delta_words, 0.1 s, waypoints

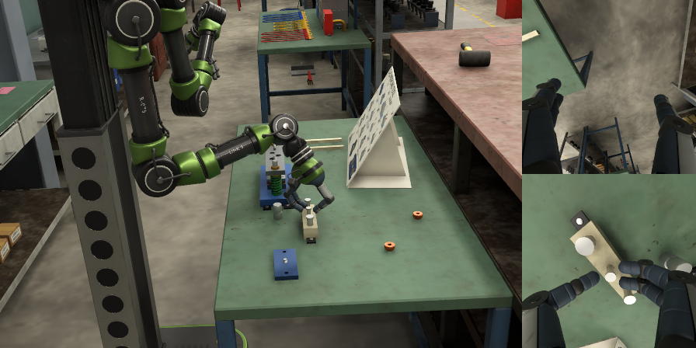R 80 773 1438, 0 100 0, -86 0 51, 24, tips 0 -21 129, 12 20 131, -12 20 130. L -269 567 2188, -6 99 15, -91 -12 40, 126, tips 0 75 145, 12 -74 147, -12 -74 147. Base. Camera 822, -3 41 91, 100 6 0

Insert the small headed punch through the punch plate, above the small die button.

R right 0 close 21t500511500i500489500m500489500 L near 1 tipaway 0 B500500500
